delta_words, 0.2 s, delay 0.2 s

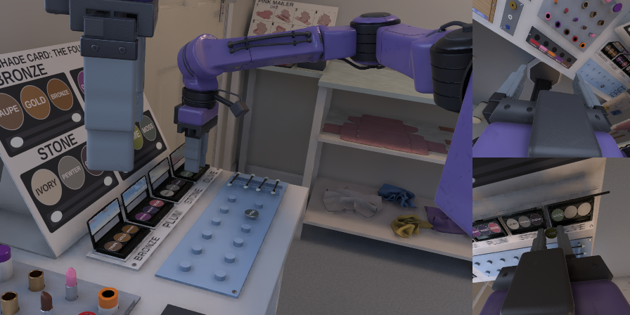R -46 363 863, 0 100 -1, 30 1 95, 25. L -76 114 329, 0 100 0, -13 0 99, 94. Base. Camera 409, 4 37 93, 99 -10 0

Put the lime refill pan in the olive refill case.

R left 10 down 9 away 49 tipaway 1 ccw 1 close 3 L right 0 B500500500
